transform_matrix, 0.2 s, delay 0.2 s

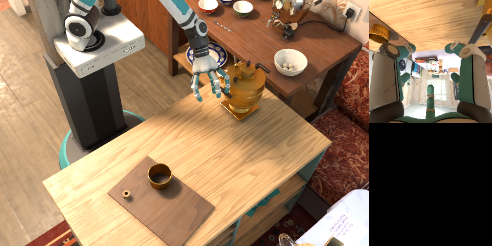R 541 261 257, 65 -17 -74, 71 46 53, 104, tips 0 -61 147, 57 -19 147, 35 48 147, -35 49 147, -57 -19 146. Base. Camera 1251 -443 1373, -47 38 -80, 61 79 2
matrix: -0.252 0.714 0.653 0.541 0.870 0.463 -0.170 0.261 -0.424 0.525 -0.738 0.257; gripper: 0.104; thumb: 0.000 -0.061 0.147; index: 0.057 -0.019 0.147; middle: 0.035 0.048 0.147; ring: -0.035 0.049 0.147; little: -0.057 -0.019 0.146
base: 0.000 0.000 0.000

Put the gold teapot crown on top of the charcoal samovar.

matrix: -0.163 0.822 0.546 0.560 0.905 0.345 -0.250 0.170 -0.394 0.453 -0.800 0.222; gripper: 0.110; thumb: 0.000 -0.062 0.147; index: 0.060 -0.020 0.147; middle: 0.037 0.051 0.147; ring: -0.037 0.051 0.147; little: -0.060 -0.019 0.146
